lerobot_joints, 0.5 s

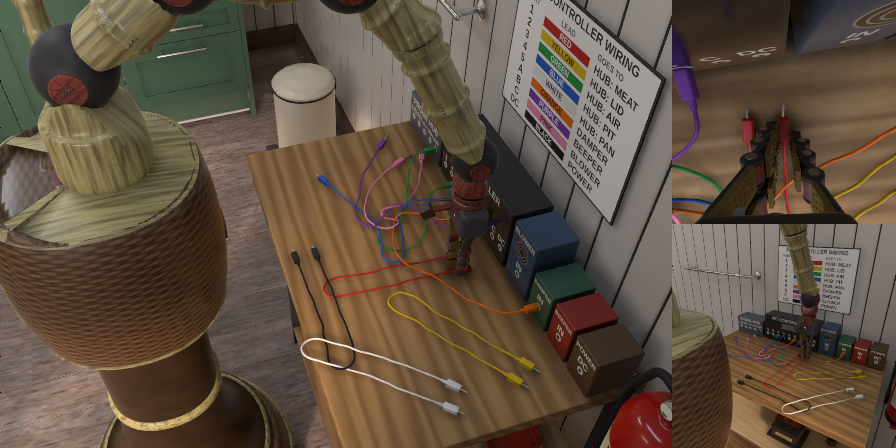R joints 12 52 31 70 0 26 -5, 646 -130 27, 0 0 -100, -11 -99 0, 12. Torso joints 409. Base. Camera 160 -952 1088, 19 68 -71, 96 -29 -3
{"j1.pos": 11.9, "j2.pos": 52.1, "j3.pos": 31.4, "j4.pos": 70.4, "j5.pos": -0.4, "j6.pos": 25.6, "j7.pos": -5.3, "grip.pos": 9, "t1.pos": 408.6, "forward.pos": 0.0, "left.pos": 0.0, "turn_left.pos": 0.0}

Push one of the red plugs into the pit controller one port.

{"j1.pos": 6.5, "j2.pos": 43.3, "j3.pos": 31.8, "j4.pos": 76.7, "j5.pos": -0.1, "j6.pos": 27.9, "j7.pos": -1.5, "grip.pos": 0, "t1.pos": 408.6, "forward.pos": -0.1, "left.pos": 0.0, "turn_left.pos": 0.0}
